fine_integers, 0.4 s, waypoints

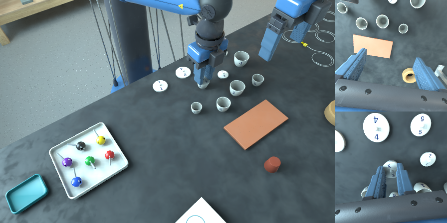R 418 -32 43, 0 0 -100, 0 100 0, 24. L 546 69 195, 0 0 -100, 0 100 0, 94. Camera 759 -378 548, -48 31 -82, 57 82 -2
41757,-3196,4262,2,-31404,33,2446,54631,6865,19492,13,-31410,-2,9400

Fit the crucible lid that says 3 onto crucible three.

41768,-3204,5166,3,-31416,7,6446,54651,6856,19479,6,-31416,-4,9400
